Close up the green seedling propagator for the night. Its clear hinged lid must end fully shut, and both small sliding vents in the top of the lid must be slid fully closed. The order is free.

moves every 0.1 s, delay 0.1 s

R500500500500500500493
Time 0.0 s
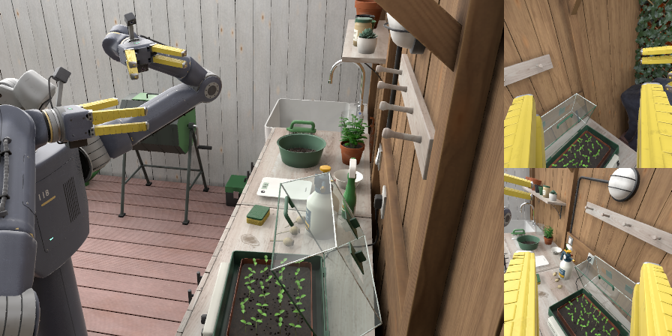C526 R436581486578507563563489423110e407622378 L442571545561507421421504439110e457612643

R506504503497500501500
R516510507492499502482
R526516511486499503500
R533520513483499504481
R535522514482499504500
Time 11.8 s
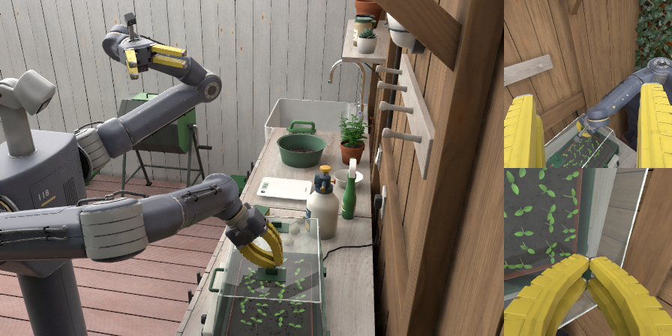C526 R514683489561579494579439492000e438612420 L442571545561507421421504439110e457612643

R499500484
R499500490
R500500496
hold
hold
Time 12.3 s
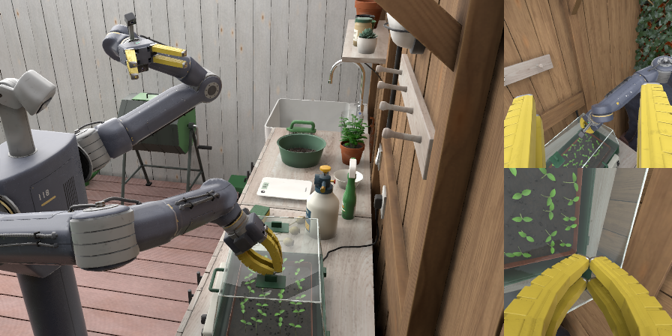C526 R514683485561579494579439492000e436612416 L442571545561507421421504439110e457612643

R495488501500500500540
R489475505500500500540
R479461508500500500540
R472458510499500500540
R467456509499500500540
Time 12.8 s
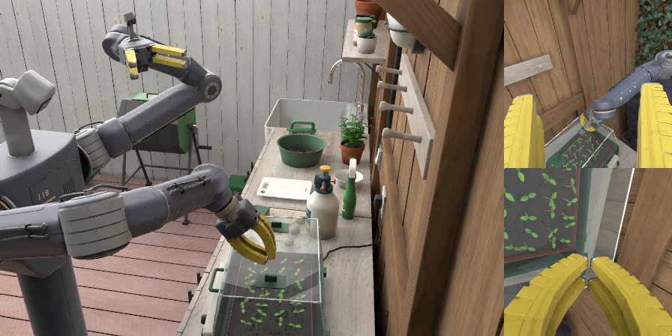C526 R506670488561579494578439492014e432602416 L442571545561507421421504439110e457612643

R464458507500500501540
R466463505500500501540
R472471504500500501540
R483483503500500501540
R494494501500500500540
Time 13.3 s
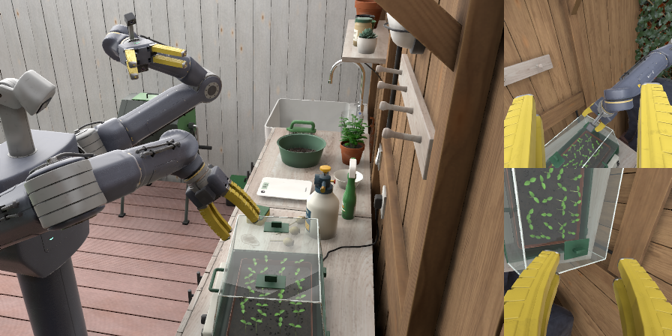C526 R491653490561579494579439492075e424590415 L442571545561507421421504439110e457612643

R500500500500500500528
hold
hold
hold
hold
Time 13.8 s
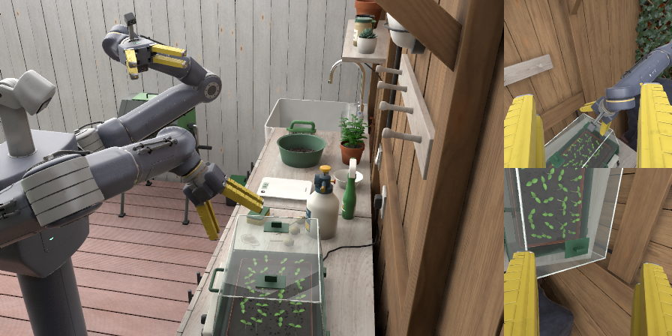C526 R491653490561579494579439492110e424589415 L442571545561507421421504439110e457612643

hold
hold
hold
hold
hold
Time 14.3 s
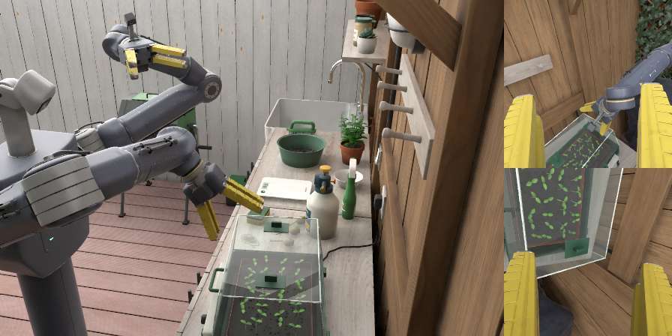C526 R491653490561579494579439492110e424589415 L442571545561507421421504439110e457612643

done
